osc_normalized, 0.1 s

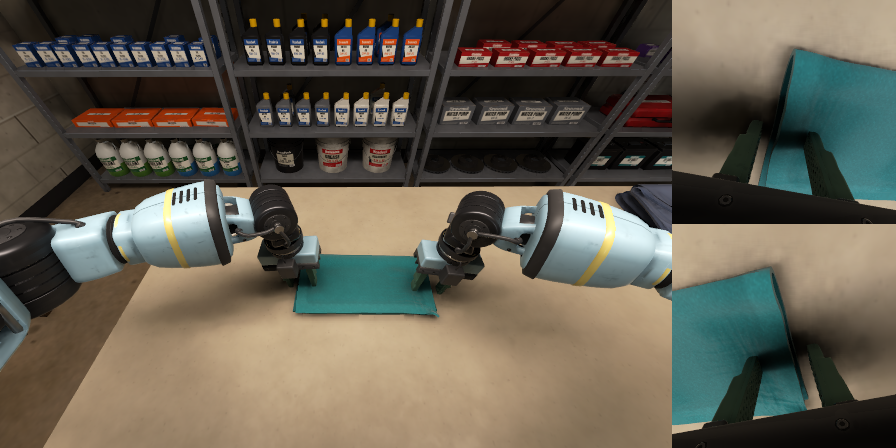R 483 -199 836, 0 13 -99, -6 -99 -13, 45. L 497 76 836, 0 -14 -99, -4 -99 14, 42. Base. Head 0 46. Camera 182 0 1337, 70 0 -72, 0 -100 0

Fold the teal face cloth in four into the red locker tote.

[0.006, -0.001, 0.000, 0.000, 0.000, 0.000, 0.17, 0.000, 0.000, 0.000, 0.000, 0.000, 0.000, 0.24, 0.000, 0.000, 0.000, 0.000, 0.000]
